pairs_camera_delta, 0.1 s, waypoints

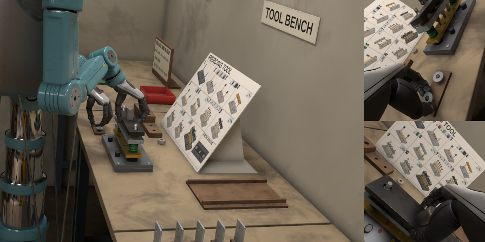R -169 -7 1817, -12 94 31, 95 2 32, 44, tips 15 17 124, 24 76 125, 6 76 125. L -311 3 2071, -11 95 30, -97 -18 18, 21, tips 15 -29 124, 24 -63 125, 7 -66 125. Base. Camera 1520, 12 -94 -31

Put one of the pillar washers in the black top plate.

R: position x=-1 y=+2 z=+0 rotation rx=-0.1 ry=+0.3 rz=+0.3 grip=-13 thumb thumb_x=+0 thumb_y=+3 thumb_z=+0 index index_x=+0 index_y=-1 index_z=-1 middle middle_x=+0 middle_y=-1 middle_z=-1 | L: position x=+0 y=+0 z=+0 grip=-15 thumb thumb_x=+0 thumb_y=-6 thumb_z=-1 index index_x=+0 index_y=+4 index_z=-1 middle middle_x=+0 middle_y=+2 middle_z=-1 | base forward=+0 left=+0 turn_left=+0.0
